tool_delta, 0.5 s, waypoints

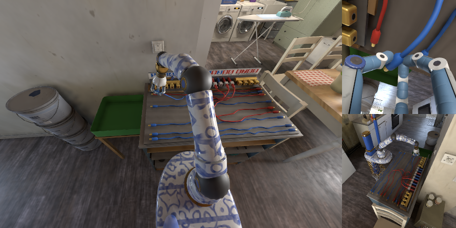R -95 550 607, -22 97 6, -8 4 -100, 11, tips 0 -18 145, 8 9 141, -2 10 140. Base. Head -4 53. Camera 652, 0 80 60, 100 0 0

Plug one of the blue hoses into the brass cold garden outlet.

R556509481518503581528t500539470i465475459m529474462 B500500500
